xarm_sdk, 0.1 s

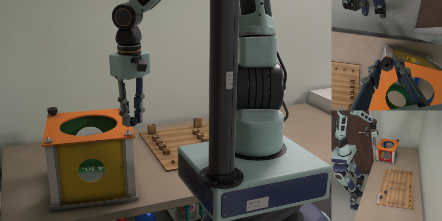R 328 215 269, 1 1 -100, -39 92 0, 31. Base. Camera -800 486 696, 90 -29 -33, -32 -95 -2
arm.set_servo_cartesian([328.0, 214.7, 269.4, 179.8, 0.5, -157.2])
arm.set_gripper_position(188)
base.move(0.0, 0.0, 0.0)

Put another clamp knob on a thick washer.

arm.set_servo_cartesian([331.8, 216.5, 267.4, 179.8, 0.5, -157.4])
arm.set_gripper_position(0)
